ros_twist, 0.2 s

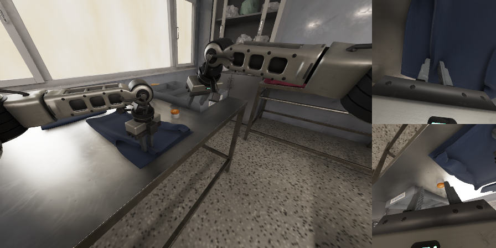R 602 62 149, 45 31 -84, -58 82 0, 50. L 464 224 19, 3 8 -100, 93 -37 0, 21. Base. Head 10 30. Camera 129 16 325, 85 15 -50, 17 -98 0

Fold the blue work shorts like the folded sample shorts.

right_twist: {linear: {x: 0.000, y: 0.000, z: 0.000}, angular: {x: 0.00, y: 0.00, z: 0.00}}
right_gripper: {position: 0.050}
left_twist: {linear: {x: 0.014, y: -0.005, z: 0.001}, angular: {x: 0.01, y: 0.00, z: 0.00}}
left_gripper: {position: 0.016}
cmd_vel: {linear: {x: 0.000, y: 0.000}, angular: {z: 0.00}}
head: {pan: 0.00, tilt: 0.00}
